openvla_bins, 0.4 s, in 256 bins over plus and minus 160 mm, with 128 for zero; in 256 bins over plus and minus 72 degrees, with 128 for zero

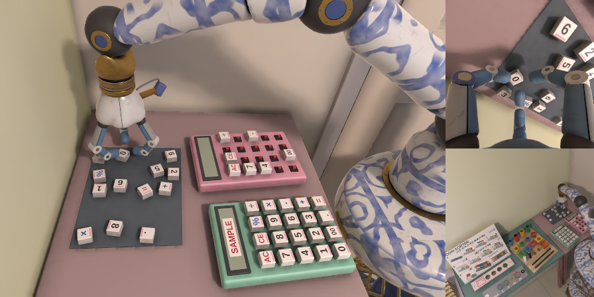R -198 4 680, -10 73 67, 27 67 -69, 32, tips 0 -24 133, 20 12 132, -21 12 133. Base. Camera 505, 11 -74 -67

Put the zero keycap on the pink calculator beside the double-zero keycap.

127 133 133 128 128 128 57 128 128 128 128 128 128 128 128 128 128 128 128
